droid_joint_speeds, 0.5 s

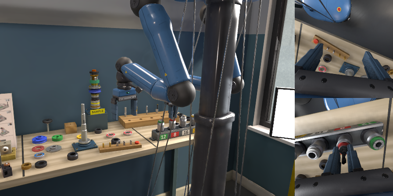R joints -17 -28 124 0 -96 30, 253 -163 126, 0 0 -100, 23 97 0, 20. L joints 3 -37 146 0 -109 -3, 205 223 222, 0 0 -100, 0 100 0, 94. Torso joints 845. Base. Camera -617 824 548, 72 -65 -24, -67 -75 2

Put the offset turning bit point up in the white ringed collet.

[0.00, 0.00, 0.12, 0.00, -0.12, 0.00, 0.74, 0.00, 0.00, 0.00, 0.00, 0.00, 0.00, 0.00, 0.000, 0.000, 0.000, 0.000]
